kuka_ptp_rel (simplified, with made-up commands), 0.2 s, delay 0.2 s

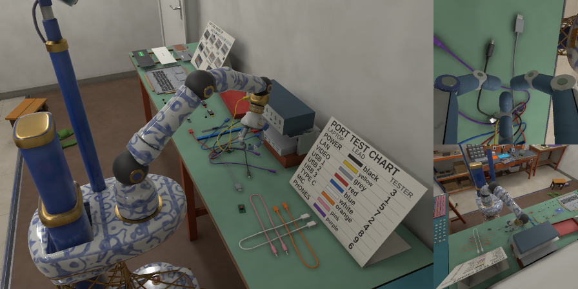R joints -12 47 11 70 -13 90 -129, 511 117 904, -38 -24 -89, -85 48 23, 15, tips 0 -16 133, 14 8 132, -14 8 133. Torso joints 474. Base. Camera 26 -916 1722, 27 77 -57, 94 -35 -3

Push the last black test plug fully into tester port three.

PTP_REL {A1 -2.52, A2 0.55, A3 1.14, A4 2.30, A5 -5.74, A6 -2.44, A7 -6.06}
GRIP(15.7)
